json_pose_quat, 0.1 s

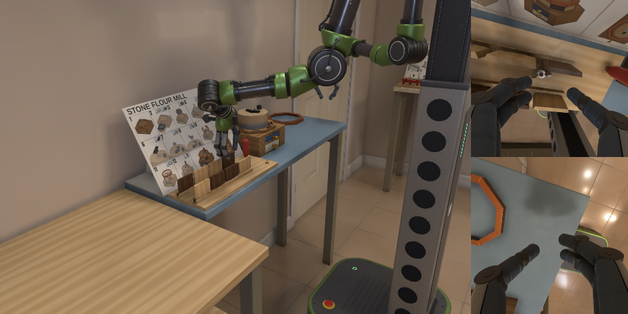R 436 -357 962, 0 0 -100, -93 -38 0, 26, tips 0 -22 146, 12 20 147, -12 21 147. L 457 336 914, 2 -14 -99, 13 -98 14, 45, tips 0 32 146, 12 -31 147, -12 -31 147. Base. Camera -306 1272 1387, 57 -73 -38, -79 -61 -3
{"right": {"position": [0.436, -0.357, 0.962], "rotation": [0.001, 0.830, -0.557, 0.001], "gripper": 0.026, "thumb": [0.000, -0.022, 0.146], "index": [0.012, 0.020, 0.147], "middle": [-0.012, 0.021, 0.147]}, "left": {"position": [0.457, 0.336, 0.914], "rotation": [0.071, 0.995, 0.068, 0.003], "gripper": 0.045, "thumb": [0.000, 0.032, 0.146], "index": [0.012, -0.031, 0.147], "middle": [-0.012, -0.031, 0.147]}, "base": [0.000, 0.000, 0.000]}

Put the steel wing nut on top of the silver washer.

{"right": {"thumb": [0.000, -0.023, 0.145], "index": [0.012, 0.021, 0.147], "middle": [-0.012, 0.022, 0.147]}, "left": {"position": [0.457, 0.336, 0.903], "rotation": [0.067, 0.995, 0.072, 0.007], "index": [0.012, -0.032, 0.146]}}
